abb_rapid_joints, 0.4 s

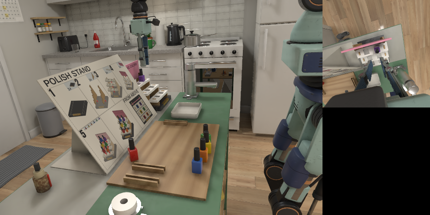R joints 6 55 -2 59 2 66 -7, 676 -80 210, 1 0 -100, -2 -100 0, 29. Torso joints 442. Base. Camera 271 905 376, 31 -88 -35, -95 -30 -8
MoveAbsJ [6.4,54.5,-1.6,59.0,1.6,65.8,-6.9], vmax, fine, tool0;
g_MoveTo 29.1;
Set_torso [442.5];
Set_base [0.0,0.0,0.0];

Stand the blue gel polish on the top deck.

MoveAbsJ [-0.2,42.1,-1.7,81.2,1.3,56.6,-0.4], vmax, fine, tool0;
Set_base [-0.1,0.1,0.0];
